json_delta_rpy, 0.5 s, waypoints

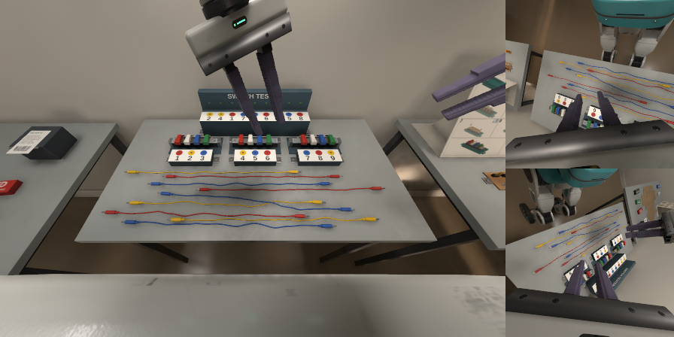R 385 -314 334, 13 61 -79, 50 65 58, 25. L 401 -28 284, -13 -34 -93, -39 88 -27, 37. Base. Head 0 54. Camera 143 0 492, 58 0 -81, 0 -100 0

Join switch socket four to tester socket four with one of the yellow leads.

{"right": {"position": {"x": 36.1, "y": 63.8, "z": -25.9}, "rotation": {"roll": 38.8, "pitch": 19.2, "yaw": -13.8}, "grip": 0.15}, "left": {"position": {"x": 29.4, "y": 38.5, "z": -19.8}, "rotation": {"roll": -16.7, "pitch": 16.2, "yaw": 23.5}, "grip": 0.15}, "base": {"forward": -0.1, "left": 0.0, "turn_left": 0.0}, "head": {"pan": -0.1, "tilt": -0.1}}
